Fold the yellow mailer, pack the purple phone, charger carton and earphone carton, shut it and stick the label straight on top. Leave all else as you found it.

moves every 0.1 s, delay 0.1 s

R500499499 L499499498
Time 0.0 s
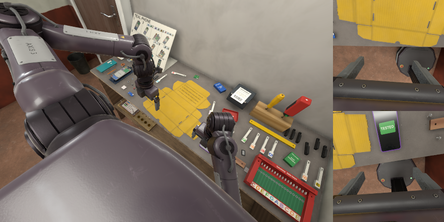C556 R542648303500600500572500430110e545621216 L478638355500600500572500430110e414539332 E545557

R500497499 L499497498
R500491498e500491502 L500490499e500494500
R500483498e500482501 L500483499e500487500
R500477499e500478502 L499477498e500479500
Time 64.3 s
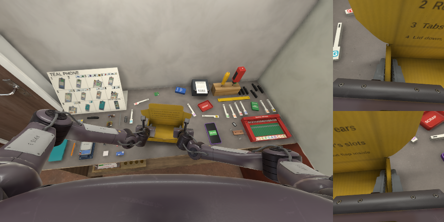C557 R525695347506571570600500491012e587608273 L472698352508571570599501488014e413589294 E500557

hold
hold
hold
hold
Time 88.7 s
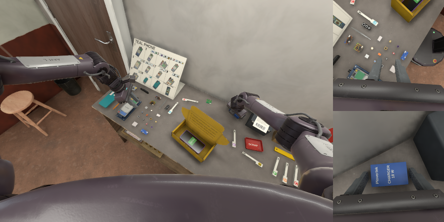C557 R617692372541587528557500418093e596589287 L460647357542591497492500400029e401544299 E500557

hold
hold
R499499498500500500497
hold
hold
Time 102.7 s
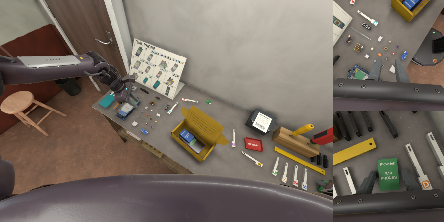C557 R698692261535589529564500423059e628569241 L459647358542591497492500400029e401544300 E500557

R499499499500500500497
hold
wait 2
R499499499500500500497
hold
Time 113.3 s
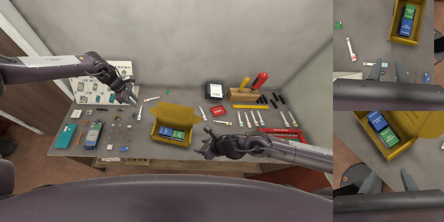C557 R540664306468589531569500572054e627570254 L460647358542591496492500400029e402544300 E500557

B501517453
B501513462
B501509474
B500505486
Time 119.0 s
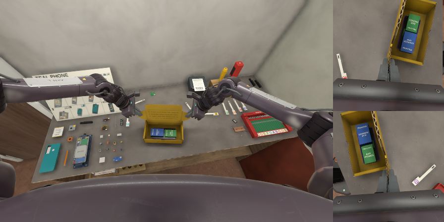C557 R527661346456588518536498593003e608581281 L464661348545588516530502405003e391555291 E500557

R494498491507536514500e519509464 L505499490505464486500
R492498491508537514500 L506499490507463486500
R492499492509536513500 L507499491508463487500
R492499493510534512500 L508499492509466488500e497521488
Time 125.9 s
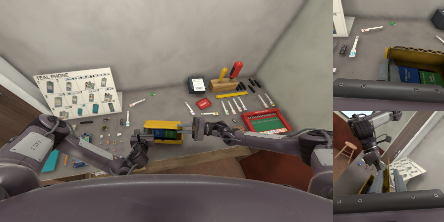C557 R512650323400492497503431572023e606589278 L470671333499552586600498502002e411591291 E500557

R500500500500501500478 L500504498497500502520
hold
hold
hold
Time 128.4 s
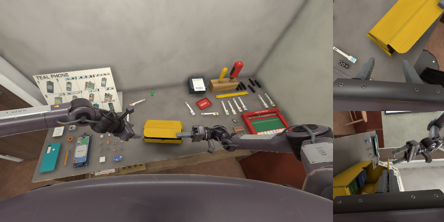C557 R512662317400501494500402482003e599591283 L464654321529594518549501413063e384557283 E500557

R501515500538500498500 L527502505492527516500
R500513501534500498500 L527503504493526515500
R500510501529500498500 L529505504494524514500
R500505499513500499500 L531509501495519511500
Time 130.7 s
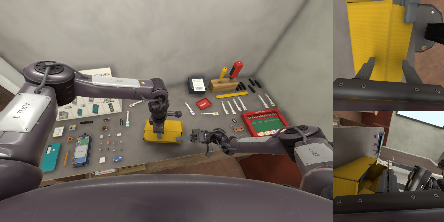C557 R512666315400503494499406467004e598592282 L491664324500600493496493400063e429561310 E500557

L500505500499500500500
hold
hold
hold
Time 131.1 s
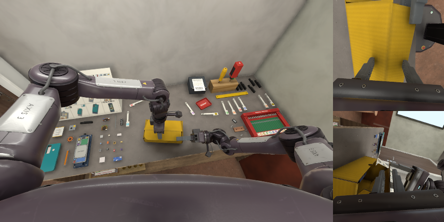C557 R512666315400503494499406466016e598592282 L492665325499600491496491400063e430562310 E500557

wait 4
R498499499
hold
hold
hold
R509499499
R520499502500500499500
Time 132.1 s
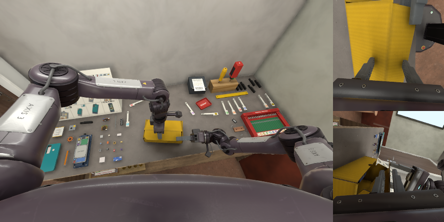C557 R513666315400503494499406466016e598592282 L492665325500600491496491400063e430562310 E500557

R532501510499502494500
R538502521497503488500
R530505537494505479500
R516508550492507472500e507455525
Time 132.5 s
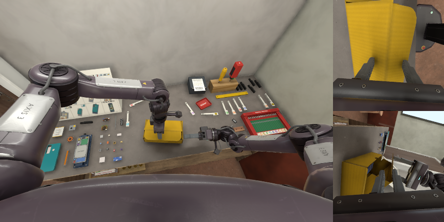C557 R527667325402521499480406472016e604582285 L491665325499600491496491400063e429562310 E500557

R501509558491509467500e498457527 L499500500
R489510557491509465500e485468528
R476512548490508464500e469479532
R465515535490508465500
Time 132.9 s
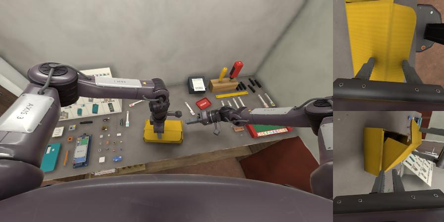C557 R523672349425566504434425489016e598568297 L491665325499600491496491400063e429562310 E500557

R457519521492508468500
R454522509494507473500
R464520501495505483500e447514514
R477515498497503492500
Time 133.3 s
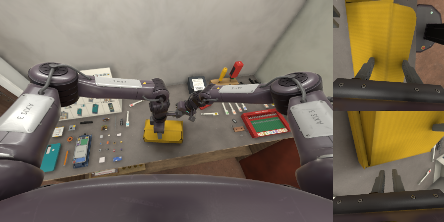C557 R507680356455589502411455503016e575568308 L492665325500600491496491400063e430562310 E500557

R490509497499501497500
hold
hold
hold
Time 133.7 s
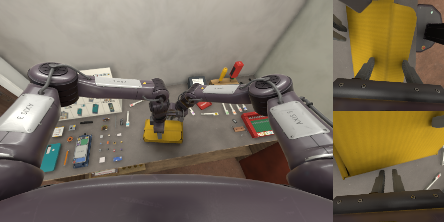C557 R504683355457590502410457504016e570570308 L492665325499600491496491400063e430562310 E500557

hold
hold
R501499498
hold
R501500499
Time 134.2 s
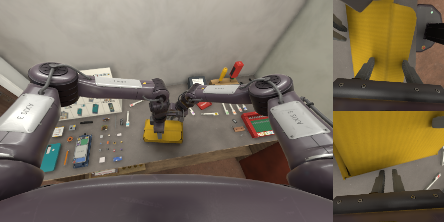C557 R504683355457590502410457504016e571570308 L492665325499600491496491400063e430562310 E500557

hold
hold
hold
R499498494 L500501499
R499498490 L499502501502500499500
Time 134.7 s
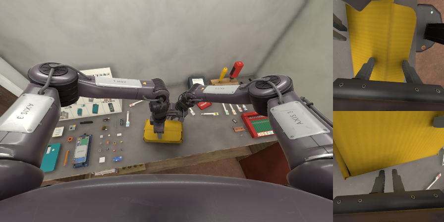C557 R504683354457590502410457504016e571570308 L492665325499600491496491400063e430562310 E500557

R500498492 L499503503505500499500
R500499495 L499505504508500500500
L500507506509500500500
L500507509509500500500
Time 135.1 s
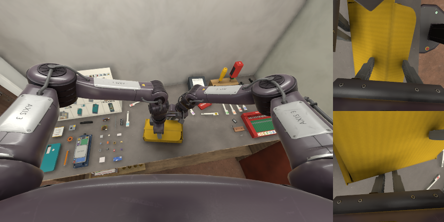C557 R504682353457590502410457504017e572569308 L491667327500600501495501400064e429563310 E500557

L500506511
L500506513
L501506514499500500500
L501505513497500500500
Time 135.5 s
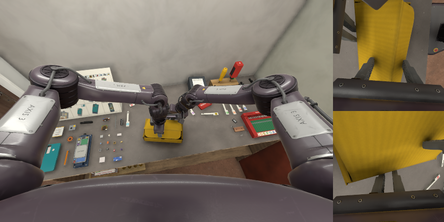C557 R504682353457590502410457504017e573569308 L492670331500600503495503400064e430564310 E500557

hold
L500500503
L500500501
hold
hold
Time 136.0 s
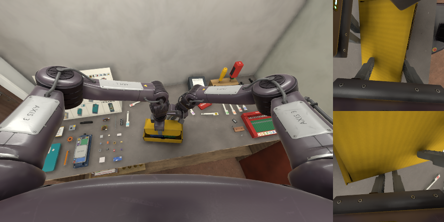C557 R504682353457590502410457504016e573569308 L492671333500600501495501400063e432564310 E500557

L500502501
L500504500503501499500
L500506498508501499500
L499507496512501499500e495501499
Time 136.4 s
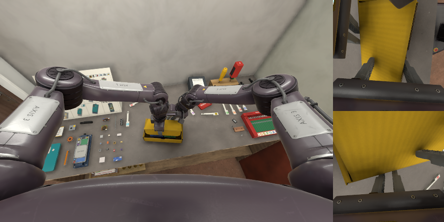C557 R504682353457590502410457504016e573569308 L492672332501600506494506400063e430565309 E500557

L499509494514500499500
R499500496500500499500 L499509493513500499500
L499507490503500500500
L499504488494500501500
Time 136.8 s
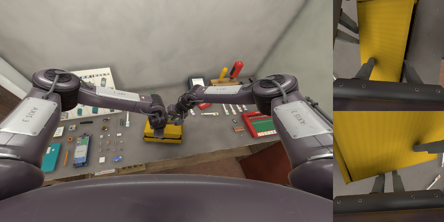C557 R504682352458591502409458504016e573569308 L492675330501598520494520402065e429566309 E500557

L499503490493500501500
hold
hold
L499506494493500500505
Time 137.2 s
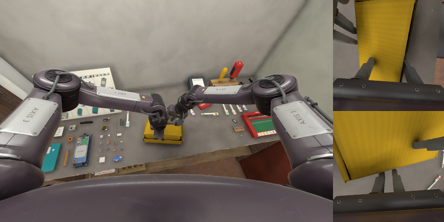C557 R504683352458591502409458504016e572569308 L492675329501599516494516402065e429566309 E500557

L499509494488500501500
L498510495488500501500
L499510497490500501500
L499506499494500501500
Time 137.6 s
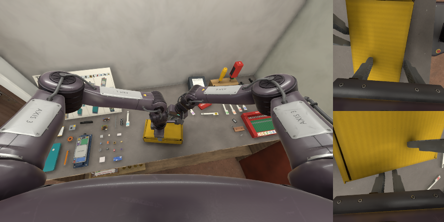C557 R504683353458591502409458504016e572569309 L492678328500600502494502400069e431568309 E500557

hold
hold
L499501498499500500500
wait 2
R504492501500500500512 L498496499499500500460
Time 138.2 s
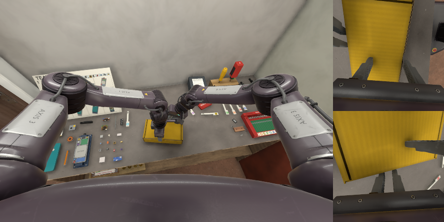C557 R504683352458591502409458504016e572569308 L492678328500600501494501400070e432568309 E500557

R509482502500501501500 L497490499499500500460
R517469504503505503500 L496482500500500498460
R525460506506510506500 L493476501500500495500
R533455506510517510500 L491472504499500491500e469482496
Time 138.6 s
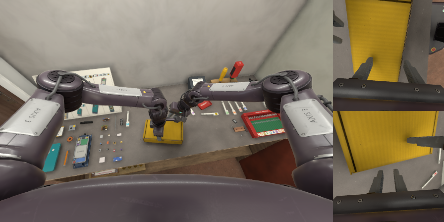C557 R509673354455589507411455508028e586562305 L490673327502600500494500400065e426564308 E500557

R537455505513523514500 L489473506499500488460
R539455505515527516500 L487473508499500485460
R539458507516529516500e550500451 L486473508499500483470
R537466514517529517500e534504459 L485475509499500484500
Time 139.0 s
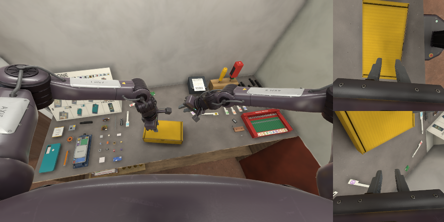C557 R527651358447571547432432527028e613559286 L484660332525597499494500400016e407558302 E500557

R536478521517529517500 L486477509499500485500
R536494531517529517500 L490483507499500488500
R536506540517529517500 L494489504499500492500
R536514545517530517500 L497495502
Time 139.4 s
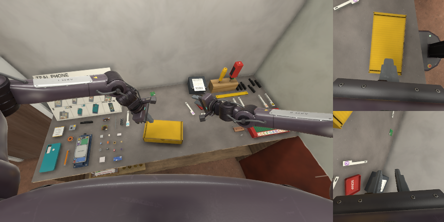C557 R543646372461543582466411530028e617568279 L480652335542591498494500400000e397557296 E500557

R535517545517529516500 L499498500
R529519542515525514500e457548518
R521519537512520511500e453543516
R511515527508513507500e460533511
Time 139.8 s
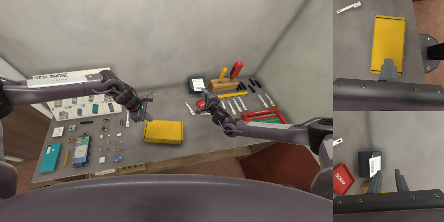C557 R556654391489518598495402517028e600587284 L480652335542591497494500400000e396557295 E500557

R505513516504507503500e470522507
R501507507
hold
R499500499
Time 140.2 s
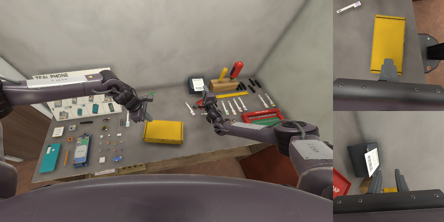C557 R558658395494514599499401514028e594592286 L480652335542591497494500400000e396557295 E500557

hold
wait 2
L500500499
R499499499
hold
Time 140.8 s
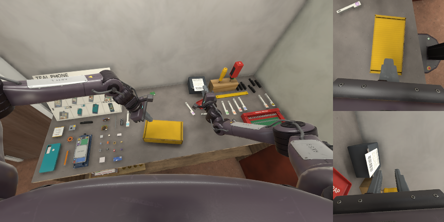C557 R558658395494514599499401514028e593592286 L480652335542591497494500400000e396557295 E500557

R500499499
hold
hold
R500502499 L500502499
R500508499e497510501 L500508499e502509502
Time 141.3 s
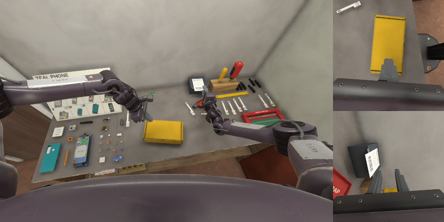C557 R558658396494514599499401514028e593593286 L480652335542591497494500400000e397557295 E500557

R499516499500500501500e497518501 L500517498e502517502
R499522499e496523501 L500522499e502522502
R500523499e494524501 L500523500e503523502
R500520499e496522501 L500521499e502521502
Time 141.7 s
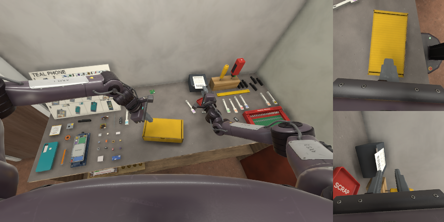C557 R558660396494514599499401514028e592593286 L480654335542591497494500400000e397558295 E500557

R500515499e499519501 L500516498e501519501
R500509499e503515502 L500510498e500515501
hold
hold
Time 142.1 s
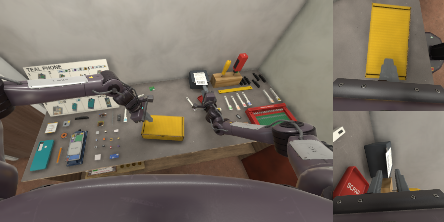C557 R558657396494514599499401514028e593592286 L480651335542591497494500400000e396556295 E500557

hold
hold
hold
R500501502
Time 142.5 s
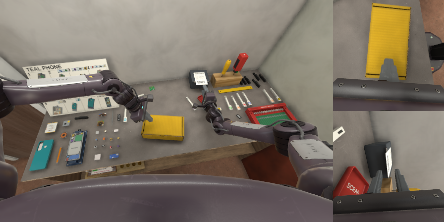C557 R558658396494514599499401514028e593592286 L480652335542591497494500400000e397556295 E500557

R500502506
R499503513
R498503518
R498503520
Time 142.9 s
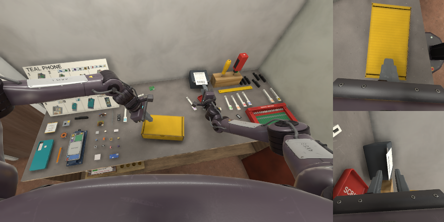C557 R557659402494514599499401514028e588594288 L480652335542591497494500400000e396556295 E500557

R499501520
R499499515
R500498509
R501498504
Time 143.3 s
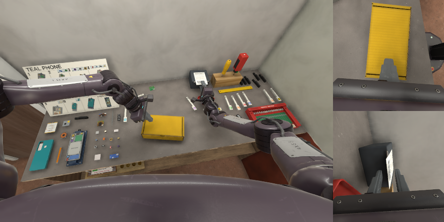C557 R557660409494514599499401514028e581596290 L480652335542591497494500400000e397556295 E500557

hold
hold
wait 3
R500498498
hold
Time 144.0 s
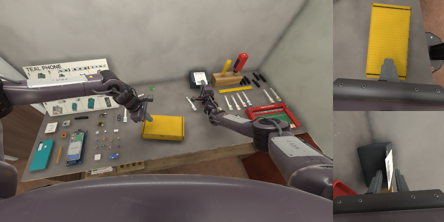C557 R557660409494514599499401514028e580596291 L480652335542591497494500400000e397556295 E500557

hold
hold
R500498498501500499472
hold
R500499498500500500500
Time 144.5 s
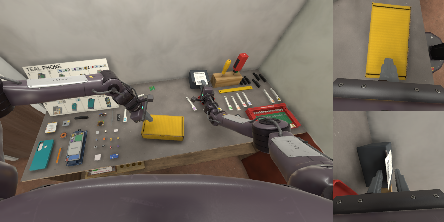C557 R557660409494514599499401514028e580596291 L480652335542591497494500400000e397556295 E500557

hold
hold
hold
hold
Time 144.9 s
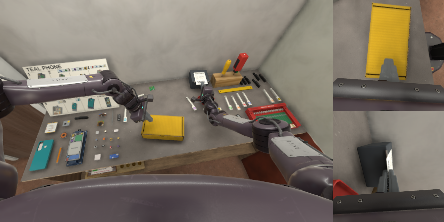C557 R557659409494513599499401513000e580596291 L480652335542591497494500400000e397556295 E500557

hold
hold
hold
R500494495
R499486489499499500500
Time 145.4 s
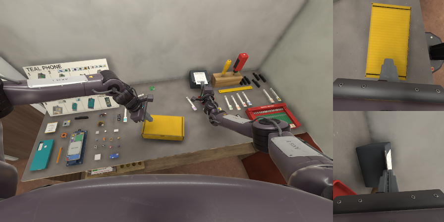C557 R557659409494513599499401513000e582595291 L480652335542591497494500400000e397556295 E500557

R496479478500495500500
R493475469500491500500e539476493
R487480459500485500500e537476490
R482487453500479500500e533479487
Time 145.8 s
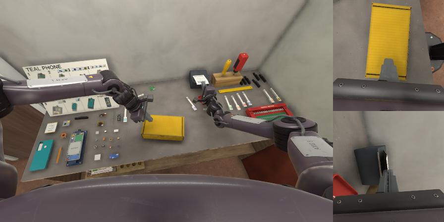C557 R554650396481514597497401514000e599586287 L480652335542591497494500400000e396557295 E500557

R478493451500475499500e527482487
R477494450500474499500e522484489
R477494450500474500500e518485490
R477495449500474500500e514486492
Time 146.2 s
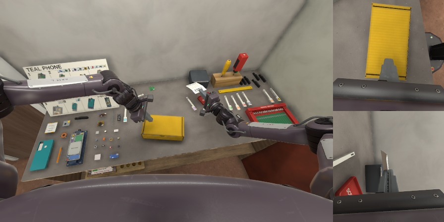C557 R545647375448515584492401512000e610578281 L480652335542591497494500400000e396557295 E500557

R475496450500474500500e510488495
R473498452500474500500e507493495
R468502457500474500500e501499499
R464506461500474500500
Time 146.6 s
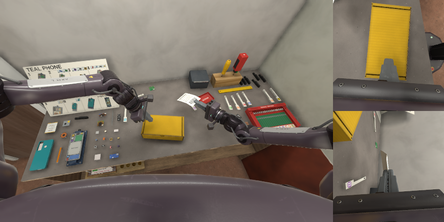C557 R533647355420515559488401509000e614574279 L480652335542591497494500400000e396557296 E500557

R459510464500473500500
R458511467500474500500
R458511469500476499500
R462511471500478499500
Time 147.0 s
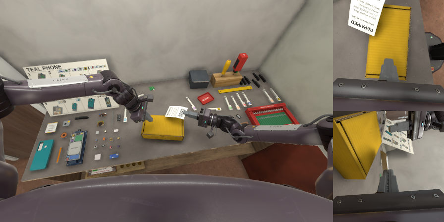C557 R518651342405515529486401504000e607576285 L480652335542591497494500400000e397557295 E500557

R471508477500483500500e482510512
R482505485500489500500
R492502492500494500500
hold
